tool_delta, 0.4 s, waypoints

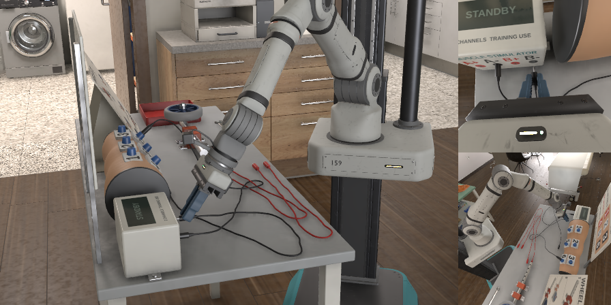R -103 572 1243, -54 83 -15, -26 0 97, 11. Base. Camera 624, -1 33 94, 100 3 0

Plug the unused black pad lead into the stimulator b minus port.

R514500509500500501489 B500500499
